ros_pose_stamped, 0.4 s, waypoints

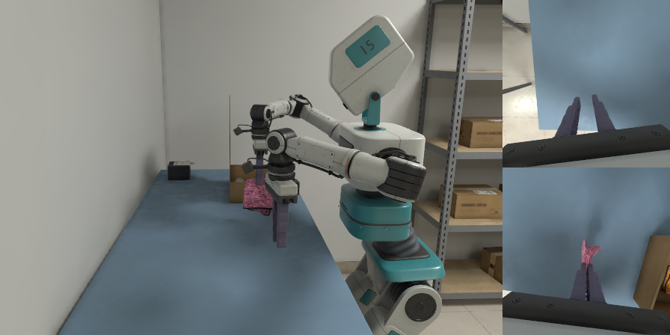R 417 -194 163, 1 0 -100, 3 -100 0, 3. L 387 345 158, 0 0 -100, 20 -98 0, 28. Base. Camera 487 1413 611, -2 -97 -24, -100 2 0
right_pose: {position: {x: 0.4170, y: -0.1945, z: 0.1625}, orientation: {x: -1.000, y: -0.015, z: -0.003, w: 0.002}}
right_gripper: {position: 0.0030}
left_pose: {position: {x: 0.3869, y: 0.3449, z: 0.1577}, orientation: {x: 0.995, y: 0.098, z: 0.000, w: 0.001}}
left_gripper: {position: 0.0283}
base: {forward: 0.0000, left: 0.0000, turn_left: 0.000}

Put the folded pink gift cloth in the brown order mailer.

right_pose: {position: {x: 0.3724, y: -0.3469, z: 0.1605}, orientation: {x: -1.000, y: -0.010, z: -0.001, w: -0.001}}
right_gripper: {position: 0.0000}
left_pose: {position: {x: 0.3869, y: 0.3448, z: 0.1578}, orientation: {x: 0.995, y: 0.098, z: 0.000, w: 0.000}}
